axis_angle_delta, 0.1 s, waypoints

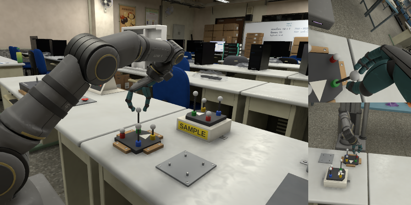R 476 98 107, 0 0 -100, -68 74 0, 27, tips 13 20 104, 18 59 105, 4 59 105. Base. Camera 34 -434 326, 67 69 -28, 72 -69 2

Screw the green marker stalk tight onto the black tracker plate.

position: 0.0 0.0 0.0; rotation: -0.52 0.64 0.56 0.3; gripper: 2.4; thumb: 0.0 0.3 0.0; index: 0.0 -0.3 0.0
base: 0.0 0.0 0.0
